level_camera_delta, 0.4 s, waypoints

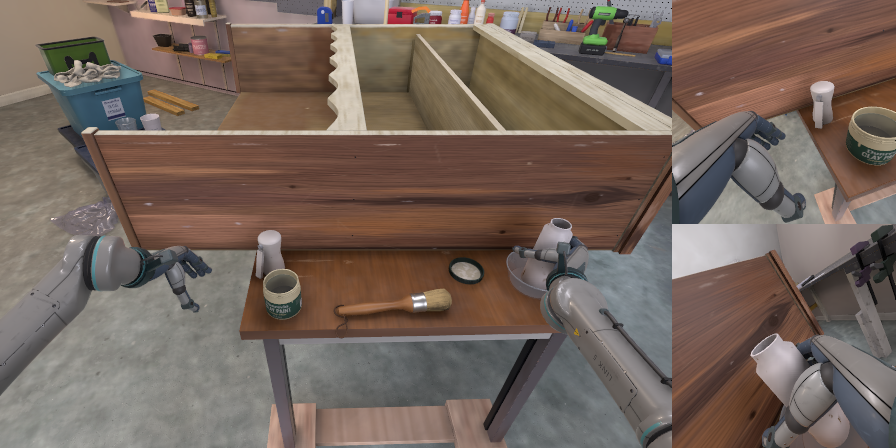R 445 516 611, -24 28 93, 97 -2 25, 93, tips 5 -8 121, 21 104 119, 3 105 123, -13 105 119, -28 102 98. L -266 538 500, 39 92 4, 11 0 -99, 79, tips 10 -1 122, 21 -95 122, 4 -95 123, -13 -95 120, -28 -94 102. Camera 616, 0 61 79, 100 0 0

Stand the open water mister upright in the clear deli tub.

R510490460499500499500t501499500i500500500m500500500r500500500l500501500 L500500500500500500501t500501500i500500500m500499501r500500500l500500500
